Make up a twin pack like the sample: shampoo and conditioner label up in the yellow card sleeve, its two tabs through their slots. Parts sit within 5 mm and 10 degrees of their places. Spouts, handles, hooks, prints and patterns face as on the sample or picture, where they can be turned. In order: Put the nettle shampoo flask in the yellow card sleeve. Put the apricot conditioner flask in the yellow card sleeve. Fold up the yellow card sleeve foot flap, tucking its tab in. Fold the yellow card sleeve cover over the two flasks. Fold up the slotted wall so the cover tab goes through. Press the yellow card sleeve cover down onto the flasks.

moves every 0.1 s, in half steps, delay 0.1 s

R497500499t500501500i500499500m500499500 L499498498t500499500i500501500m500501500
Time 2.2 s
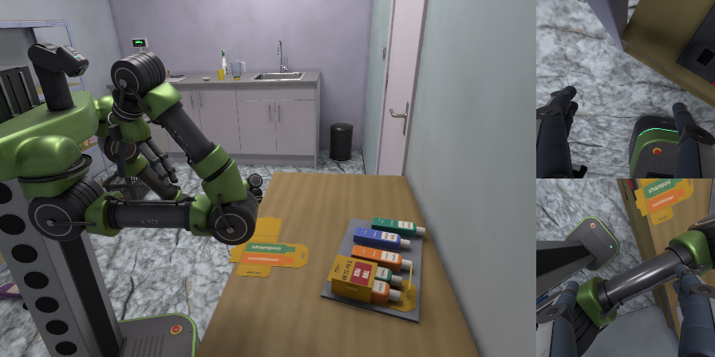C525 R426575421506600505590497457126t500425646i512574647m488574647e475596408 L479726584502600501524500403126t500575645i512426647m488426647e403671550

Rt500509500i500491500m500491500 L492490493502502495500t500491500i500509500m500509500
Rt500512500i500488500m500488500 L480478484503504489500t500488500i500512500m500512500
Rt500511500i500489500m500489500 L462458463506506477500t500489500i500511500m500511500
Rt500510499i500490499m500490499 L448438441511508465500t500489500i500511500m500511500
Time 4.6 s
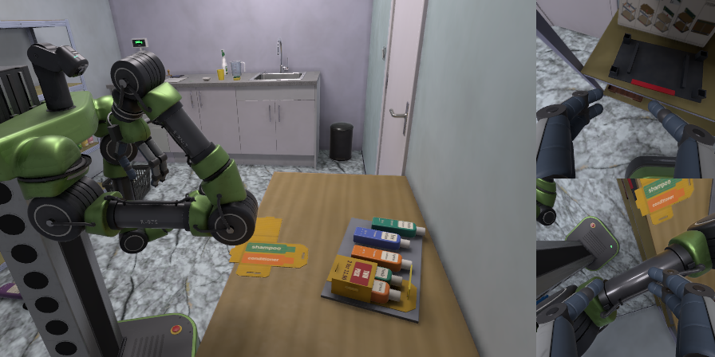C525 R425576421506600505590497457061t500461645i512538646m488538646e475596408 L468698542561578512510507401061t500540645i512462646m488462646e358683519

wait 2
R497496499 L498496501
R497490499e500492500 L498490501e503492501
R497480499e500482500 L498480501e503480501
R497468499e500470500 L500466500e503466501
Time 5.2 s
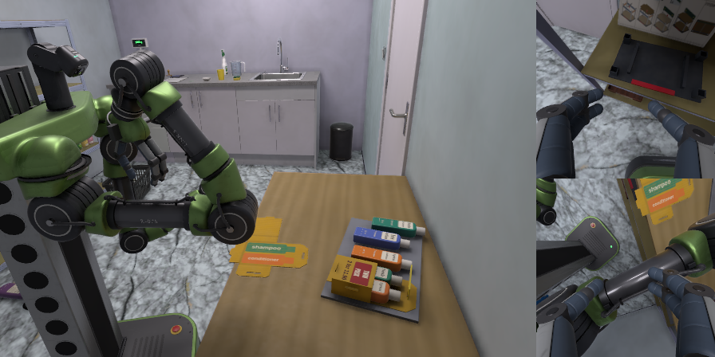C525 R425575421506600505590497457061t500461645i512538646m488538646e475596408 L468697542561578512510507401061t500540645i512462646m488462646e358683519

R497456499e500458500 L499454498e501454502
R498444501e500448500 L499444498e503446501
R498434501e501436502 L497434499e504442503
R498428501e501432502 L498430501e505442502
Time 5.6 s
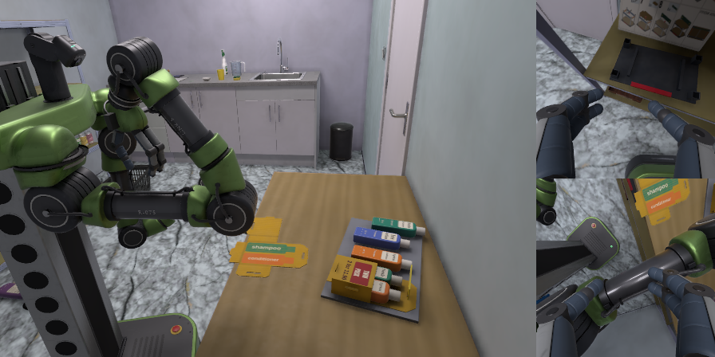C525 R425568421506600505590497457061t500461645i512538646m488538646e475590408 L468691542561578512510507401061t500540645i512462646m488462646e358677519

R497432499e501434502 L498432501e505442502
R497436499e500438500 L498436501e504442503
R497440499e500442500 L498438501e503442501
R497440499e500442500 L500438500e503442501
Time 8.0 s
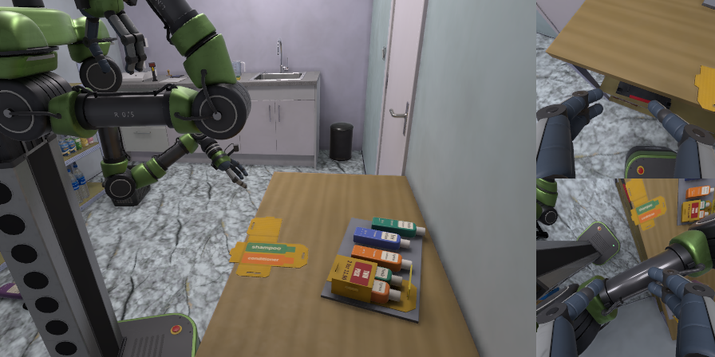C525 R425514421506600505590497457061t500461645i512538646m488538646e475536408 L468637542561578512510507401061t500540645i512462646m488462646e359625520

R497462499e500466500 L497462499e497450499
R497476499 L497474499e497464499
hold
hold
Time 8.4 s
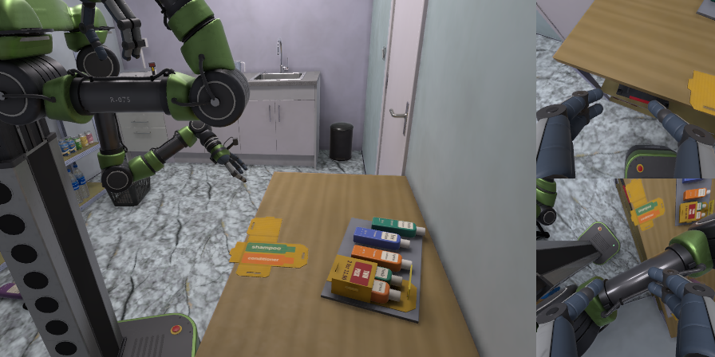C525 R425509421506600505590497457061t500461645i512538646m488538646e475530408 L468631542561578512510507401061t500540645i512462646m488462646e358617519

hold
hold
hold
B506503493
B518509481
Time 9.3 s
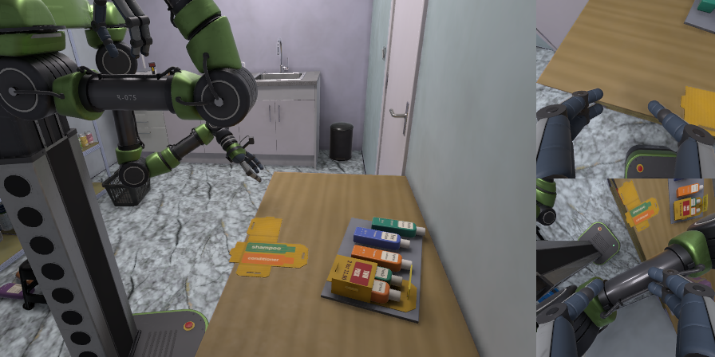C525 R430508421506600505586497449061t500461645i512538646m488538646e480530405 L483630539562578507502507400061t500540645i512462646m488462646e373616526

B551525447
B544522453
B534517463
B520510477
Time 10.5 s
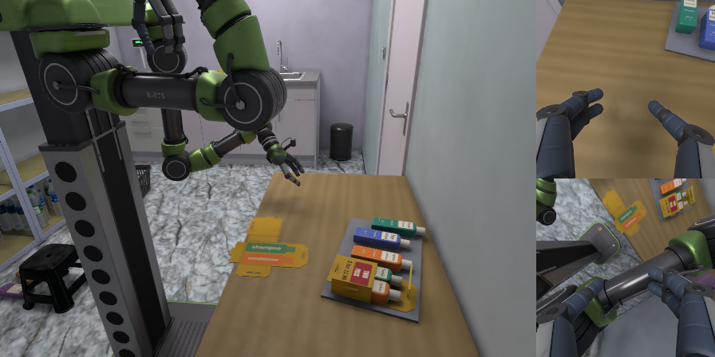C525 R447509423506600503575497434061t500461645i512538646m488538646e491529398 L521631528562578495483507402061t500540645i512462646m488462646e408616536

hold
hold
hold
hold
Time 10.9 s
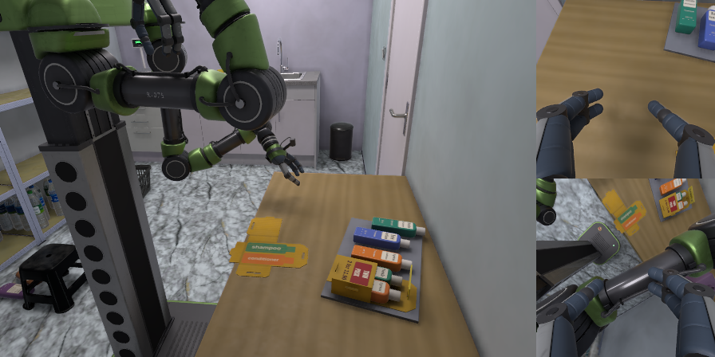C525 R446508423507600503575497434061t500461645i512538646m488538646e491529398 L520631528562578495483507402061t500540645i512462646m488462646e408616536

R504506498499494512500 L516496487498502501500
R506512494499486528500 L537492471497506499500
R515524490497474549500 L568488448495510498500
R525534487497466567500 L594484430493512499500
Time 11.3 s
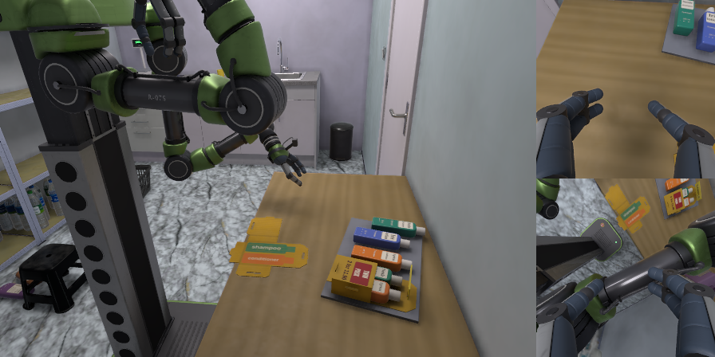C525 R446509423502600503576500436061t500461645i512538646m488538646e491532399 L522631527562578494482506402061t500540645i512462646m488462646e410616537

R533542485496458582500 L612482416491514500500
R537548485496456586500 L618480408489516501500
R537550485495454589500 L621478404489516501500
R537552485495454589500 L620478402489516501500
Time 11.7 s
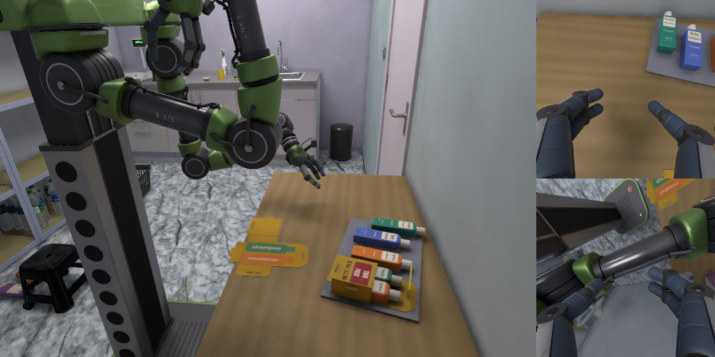C525 R451515420459591498581535453061t500461645i512538646m488538646e490553411 L540628514561578486475502403061t500540645i512461646m488461646e426616538

R537552485493452590500 L620480402491516500500
R542554485493452590500 L620484402492514502500
R544558485493452590500 L623490403492514502500
R544560485493454590500 L623498403492514502500
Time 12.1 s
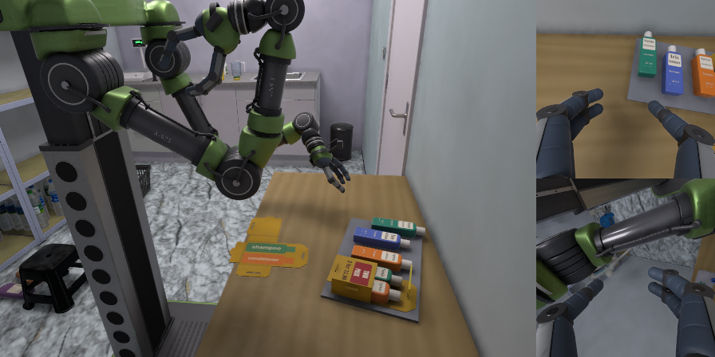C525 R456523418425563481565569470061t500461645i512538646m488538646e479577423 L558626499558578477467497406061t500540645i512461646m488461646e447611535

R544560485493454590500 L621512404492512502500
R544562485493454590500 L615524409495512503500
R547562486496452590500 L596534422495510503500
R547564486496452590500 L573536441
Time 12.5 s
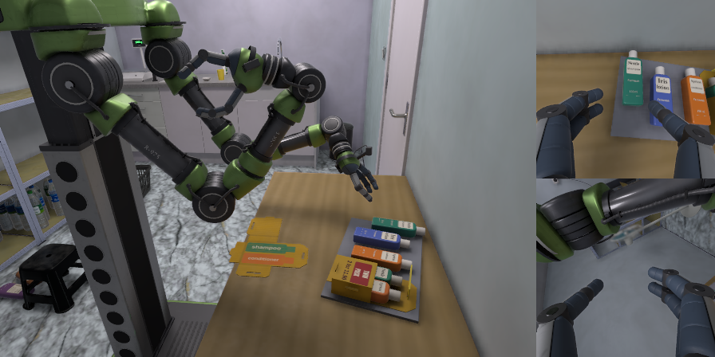C525 R463531415411522459532592480061t500461645i512538646m488538646e461596430 L576628484555578471461493408061t500540645i512461646m488461646e466602530

R549566485496452590500 L544528463498504501500
R549568485493452590500
R550570487493452590500
R552572488493452590500
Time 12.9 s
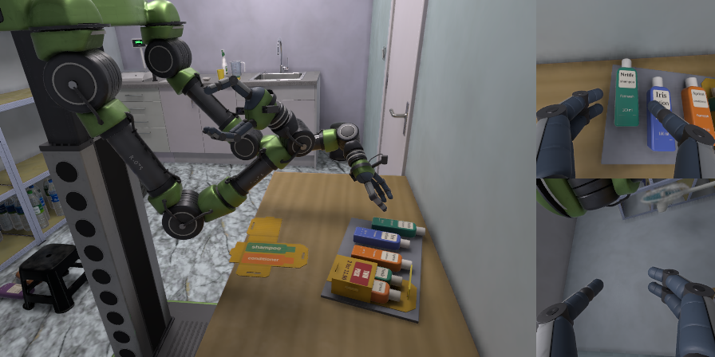C525 R471540412424480438491598480061t500461645i512538646m488538646e440609433 L584632478554578469459492409061t500540645i512461646m488461646e475595527

R554576487493452590500
R556578486493452590500
R557580488495452589500
R556582491496452590500
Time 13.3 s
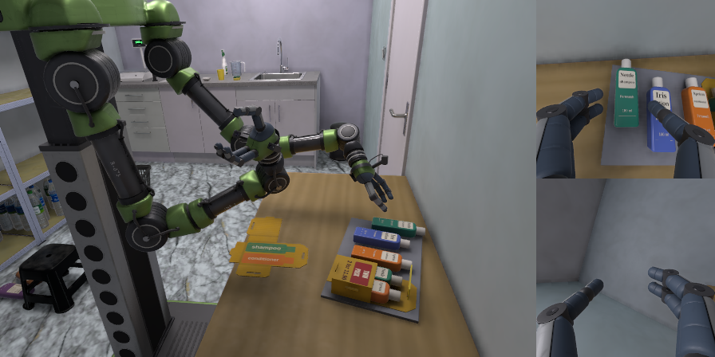C525 R480550409458449425453583470061t500461645i512538646m488538646e416615431 L584632478554578469459492409061t500540645i512461646m488461646e476594527

R557584492496452590500 L498498501
R555586493494452591500
R556588495495452589500
R554586496497454588500
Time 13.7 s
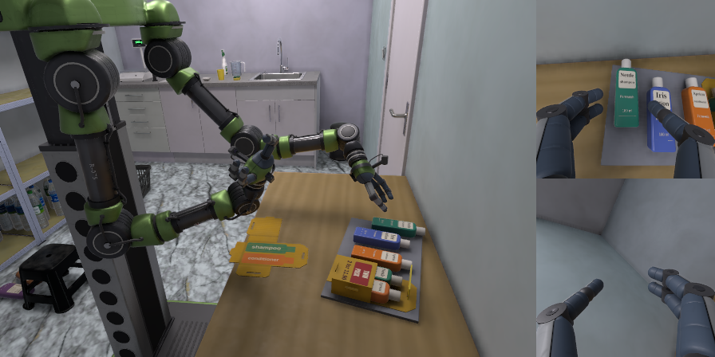C525 R490562408505438421430554454061t500460645i512539646m488538646e394616426 L584632478554578469459492409061t500540645i512461646m488461646e476594527

R547576500497460576500
R537560501497468563500
R524538503498478539500
hold
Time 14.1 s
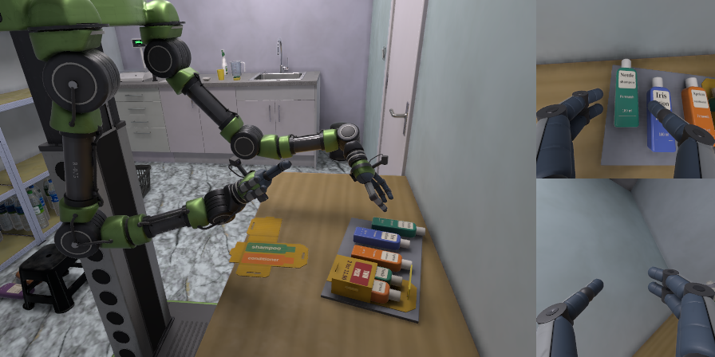C525 R499573408543447427425524438061t500460645i512539646m488539646e377613424 L584632478554578469459492409061t500540645i512461646m488461646e476594527

R505508502
hold
hold
hold
hold
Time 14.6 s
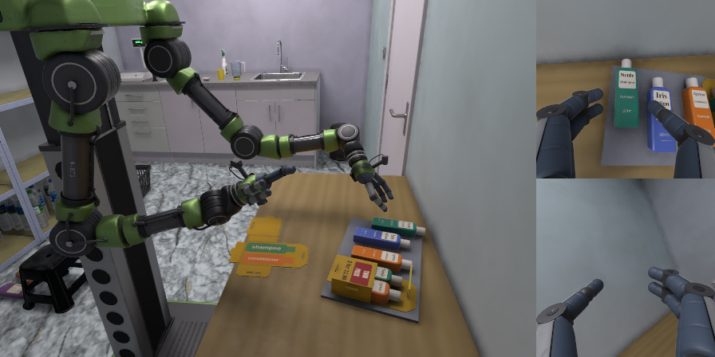C525 R500575408549450429426520435061t500460645i512539646m488539646e374612424 L584632478554578469459492409061t500540645i512461646m488461646e476594527

hold
hold
L498496501
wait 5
R504502503499500503500
R512508505498498508500
R524516507496494514500
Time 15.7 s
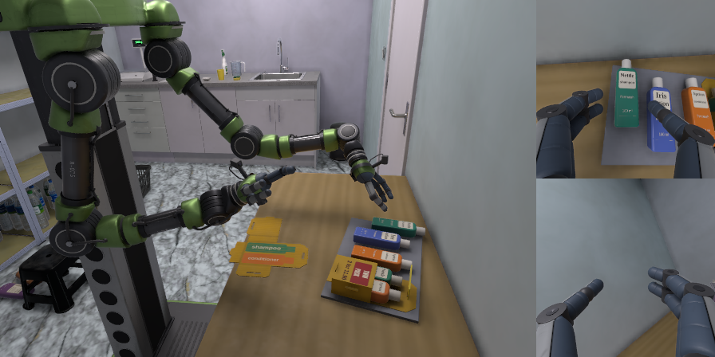C525 R500575408549450429426520435061t500460645i512539646m488539646e374612424 L584632478554578469459492409061t500540645i512461646m488461646e476594527

R537526510495490521500
R550538512494486528500
R559550516494484535500
R568564521492480540500
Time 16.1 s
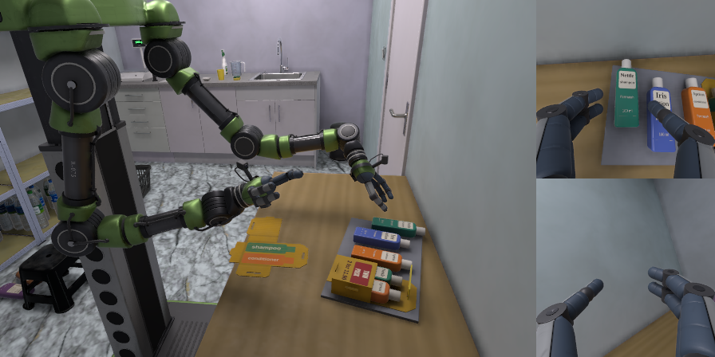C525 R505579409556453432427512432061t500460645i512539646m488539646e376613425 L584632478554578469459492409061t500540645i512461646m488461646e476594527

R572576525491478548500
R575590526490474553500
R573602527491472559500
R567616528491470564500
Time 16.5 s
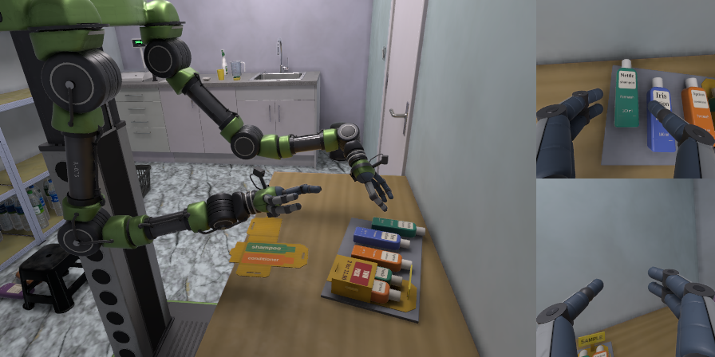C525 R517590413572464441435493425061t500460645i512539646m488539646e379614427 L584632478554578469459492409061t500540645i512461646m488461646e476594527

R557626531493466567500
R545632530494464569500
R531636529496464573500
R518622522498464569500
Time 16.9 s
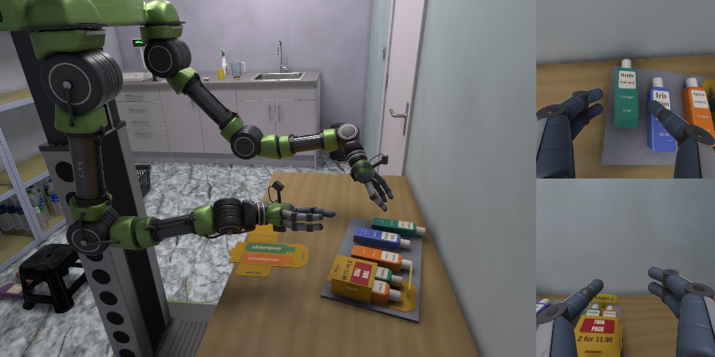C525 R526606417587486453451473417061t500460645i512539646m488539646e383615428 L584632478554578469459492409061t500540645i512461646m488461646e476594527

R506596511503466566500
R492570502507468560500
R481550494508470557500
R468538492509472554500
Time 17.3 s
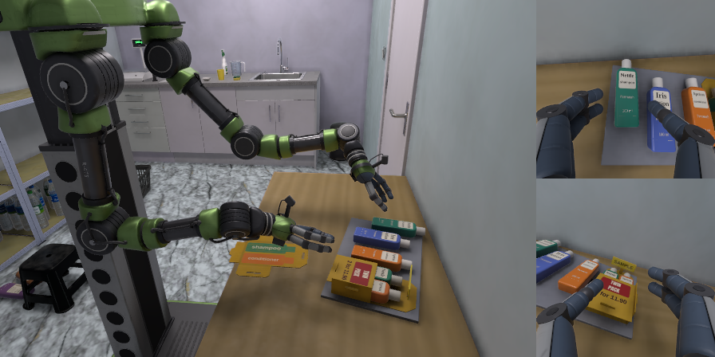C525 R530625420594517470479459411061t500460645i512539646m488539646e389616430 L584632478554578469459492409061t500540645i512461646m488461646e476594527

R461524487508474550500
R454510481507476546500
R449498477506478542500
R447492476505480538500
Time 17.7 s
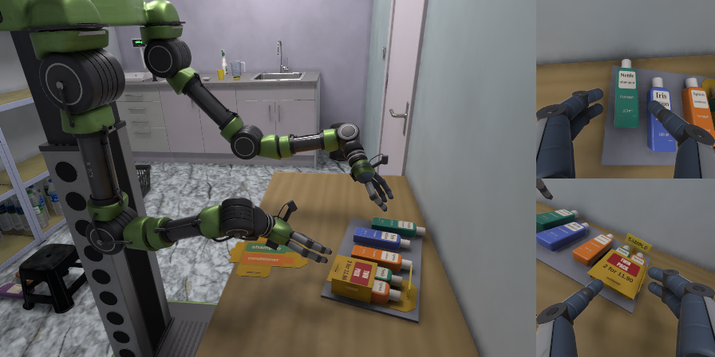C525 R525631419588546486506462408061t500460645i512539646m488539646e395616430 L584632478554578469459492409061t500540645i512461646m488461646e476594527

R447488476504482534500
R448490478503484530500
R453490480502486526500
R458492481501488522500
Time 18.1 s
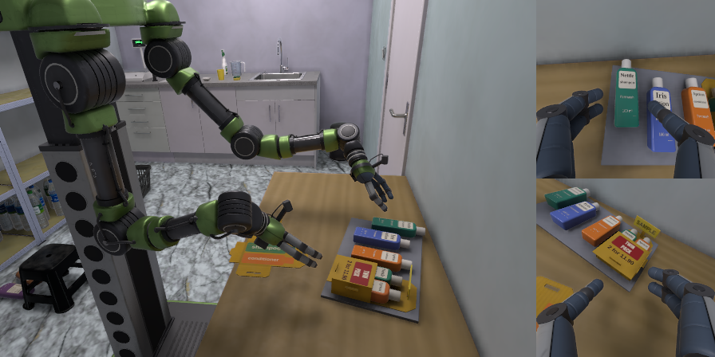C525 R517631415578562496522466408061t500460645i512539646m488539646e399616429 L584632478554578469459492409061t500540645i512461646m488461646e476594527

R466492487500492518500
R476492490499494512500
R484494495
hold
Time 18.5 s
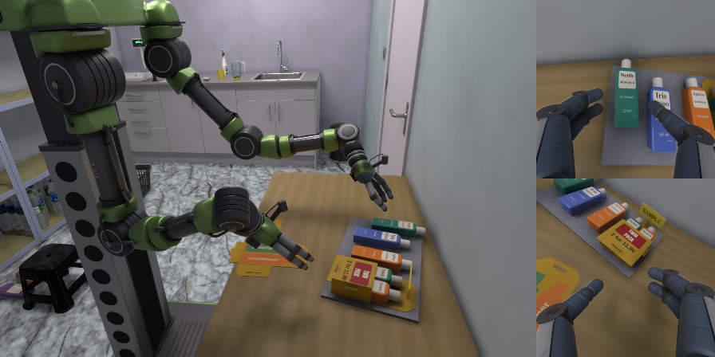C525 R511630413572570500530470410061t500460645i512539646m488539646e402617428 L584632478554578469459492409061t500540645i512461646m488461646e476594527

hold
hold
R498500501
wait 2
L501508497
L505522493
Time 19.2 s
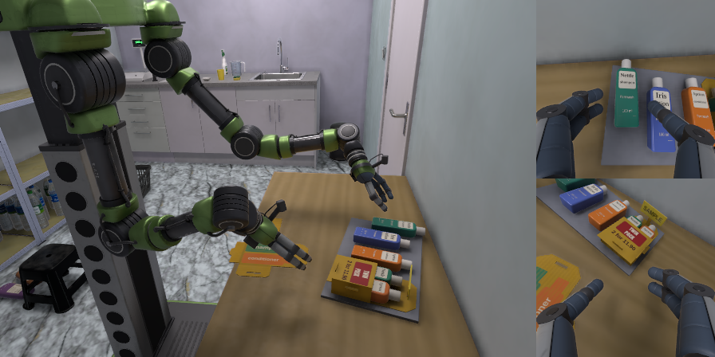C525 R510630413571571501531470410061t500460645i512539646m488539646e402617428 L584632478554578469459492409061t500540645i512461646m488461646e476594527

L512544484
L518564479
L524572476
L523572479
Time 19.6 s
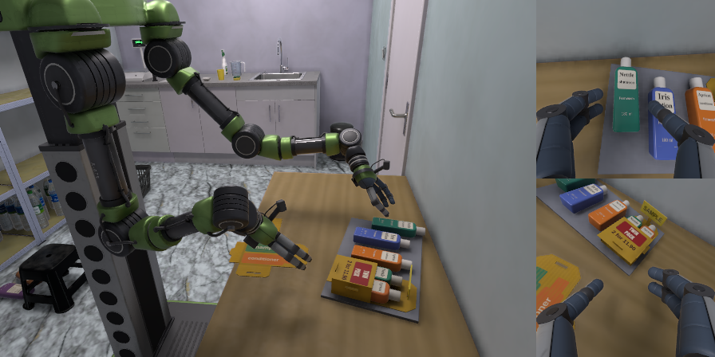C525 R510630413571571501531470410061t500460645i512539646m488539646e402617428 L586637476554578469459492409061t500540645i512461646m488461646e478592526

L521562484500500500500
L517552489
L510536493
L505522497
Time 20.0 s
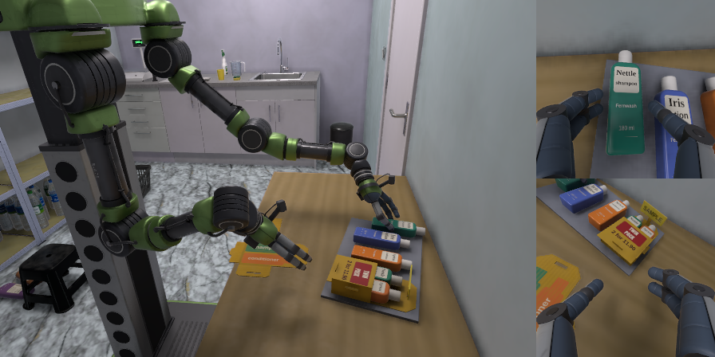C525 R511630413571571501531470410061t500460645i512539646m488539646e402617428 L589648473554578468458492409061t500540645i512461646m488461646e484586524

hold
hold
L497504499m500499501
Lm500498501
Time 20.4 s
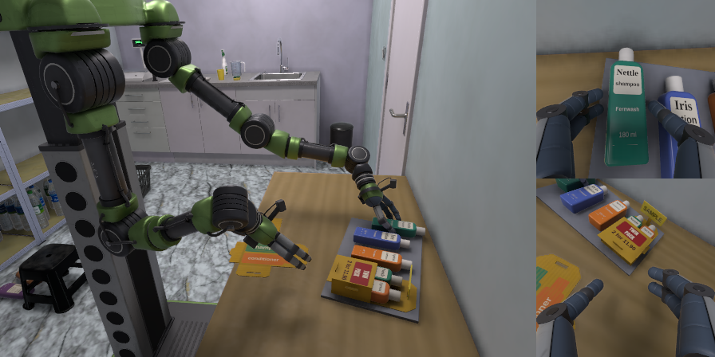C525 R510629413571570501531470410061t500460645i512539646m488539646e402616428 L590650472554578469459492409061t500540645i512461646m488462646e486583523

Lt500499500i500501500m500500501
Lt500491500i500509500m500509501
Lt500488500i500512500m500512501
Lt500495500i500503500m500504501
Lt500497499i500501500m500504500
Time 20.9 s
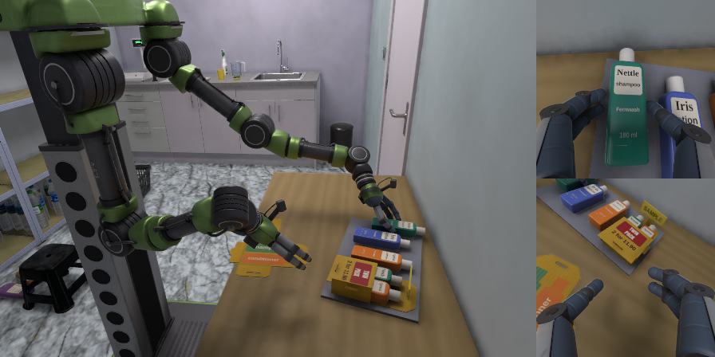C525 R510630413571570501531470410061t500460645i512539646m488539646e402617428 L591650473554578469459493409055t500536645i512465646m488463646e486583523

Lt500492498i500506499m500509499
Lt500485496i500512497m500514498
L495492498
L495472498t500485496i500516496m500516497
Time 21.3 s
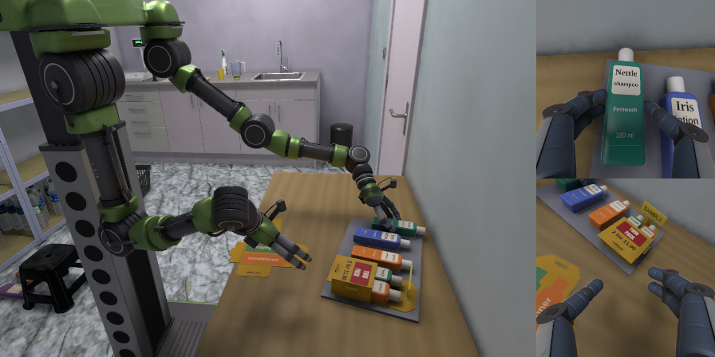C525 R510630413571571501531470410061t500460645i512539646m488539646e402617428 L591650473554578469459493409046t500531645i512468646m488466646e486583523

L478448493
L454424490497498499500i500516497
L418422487497496499500
L387434483499492498500
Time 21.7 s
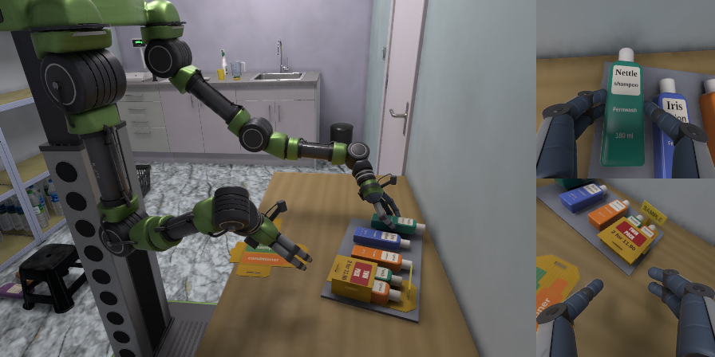C525 R511630413571571501531470410061t500460645i512539646m488539646e402617428 L589645472554578469459492409045t500530644i512468646m488468646e482588523

L365452481499490498500
L355466479499490498500
L351476480499490498500
L349484481499490498500
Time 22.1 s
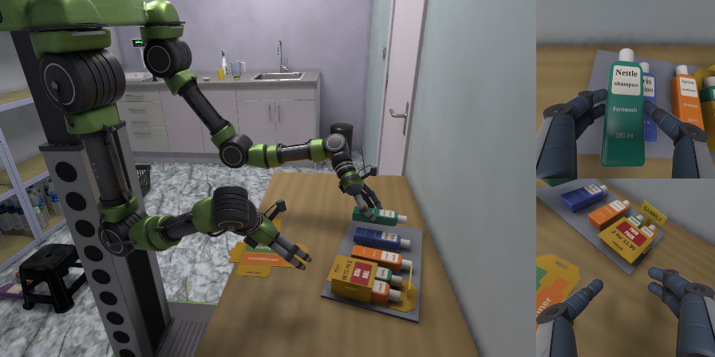C525 R510630413571571501531470410061t500460645i512539646m488539646e402617428 L571637469555578471463492408045t500530644i512468646m488468646e464603525

L349490481500490500500
L348494479500490500500
L349498481500490500500
L349502481500492500500
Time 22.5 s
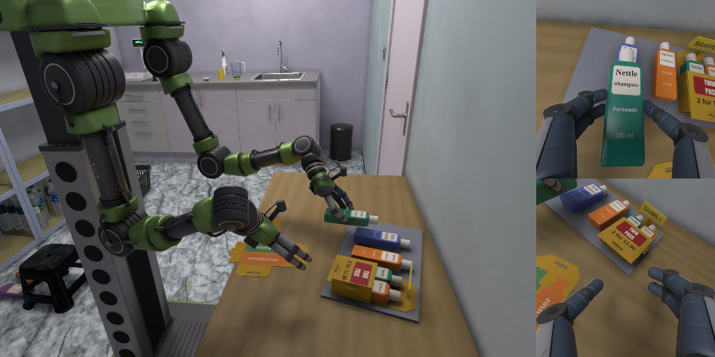C525 R510630413571571501531470410061t500460645i512539646m488539646e402617428 L549635466557578474468492406045t500530644i512468646m488468646e444612527

L349506481500492500500
L349510481500492500500
L350514482500492500500
L350518482500492500500
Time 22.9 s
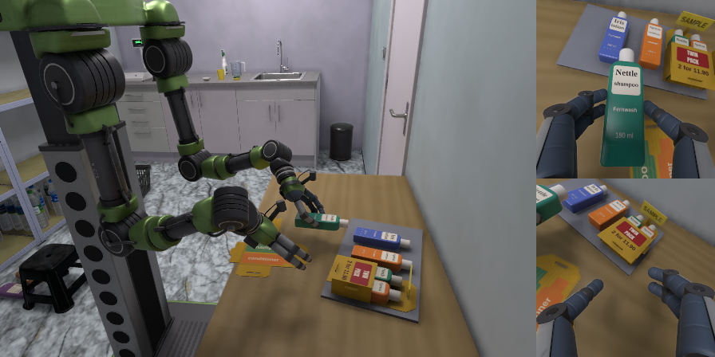C525 R510630413571571501531470410061t500460645i512539646m488539646e402617428 L526636463558578477472493404045t500530644i512468646m488468646e425616533

L354526485498494501500
L356534486498494501500
L372538489
L395536490499496503500
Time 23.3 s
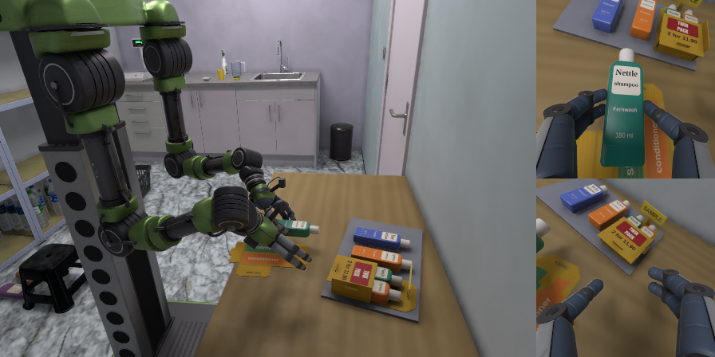C525 R510630413571571501531470410061t500460645i512539646m488539646e403617428 L507639460559578479476493403045t500530644i512469646m488468646e410616543

L425528495
hold
L479508500
hold
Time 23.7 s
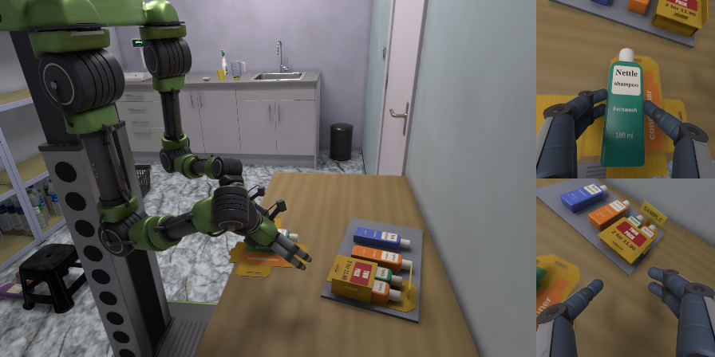C525 R510630413571571501531470410061t500460645i512539646m488539646e403617428 L491645459559579480478492403045t500530644i512469646m488468646e404615551

hold
hold
hold
L497512499500498500500
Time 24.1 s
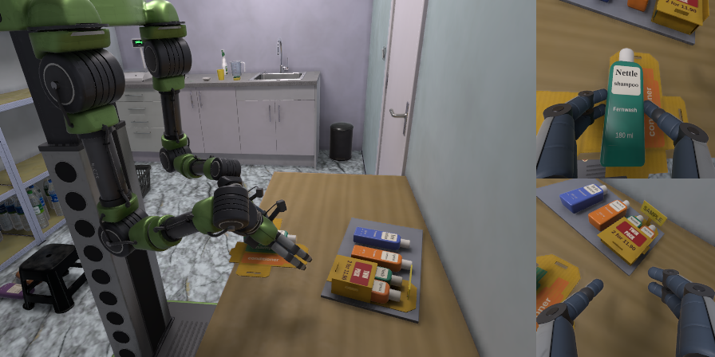C525 R511630413571571501531470410061t500460645i512539646m488539646e403617428 L490645459559579480478492403045t500530644i512469646m488468646e404615551

L497526499499494498500
L497536499
L497534499
L498522501500498500500
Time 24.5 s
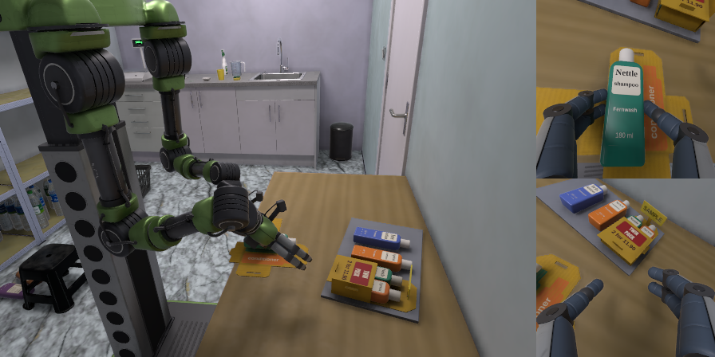C525 R510630413571571501531470410061t500460645i512539646m488539646e403617428 L490649459559579481480492402045t500530644i512469646m488468646e404615552

L498512501
hold
hold
hold
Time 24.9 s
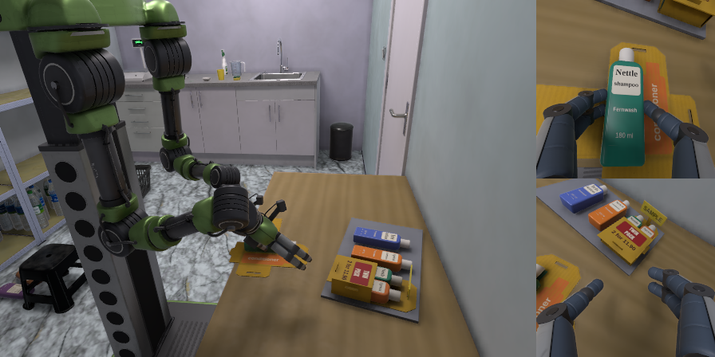C525 R510630413571571501531470410061t500460645i512539646m488539646e403617428 L490652459559579482481492402045t500530644i512469646m488468646e404615552

R517498507504506507500 Lt500489498i500512497m500510498
R540498515505514513500 L500496500t500496499i500504499m500503499
R576496528509526525500 Lt500501500i500499500m500499500
R603496540512536535500 L500492500t500502500i500498500m500498500
R625494551514544540500 L504486495502500499500t500503500i500497500m500497500
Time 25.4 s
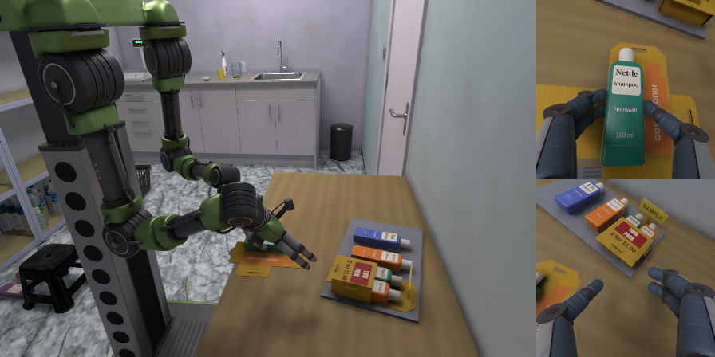C525 R515630414567574498528473408061t500460645i512539646m488539646e408616426 L490651459559579482481492402047t500532645i512468646m488467646e404615552

R635494557515548544500 L510482490504500500500t500504500i500496500m500496500
R638494560515550546500 L520486482508502502500t500513500i500488500m500488500
R638494560514552547500 L526492477511502503500t500520501i500481500m500481500
R640500559514554547500 L533500473513504502500t500526501i500476500m500476500
